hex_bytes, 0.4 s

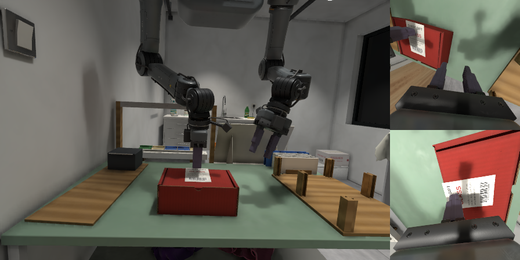R 15 193 645, 0 99 13, 2 13 -99, 0. L 209 136 614, -33 94 -11, 94 34 5, 40. Base. Camera 1100, 1 12 99, 100 -4 0

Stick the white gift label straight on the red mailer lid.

8067DA895800800800FFF800800800800800800930800800800
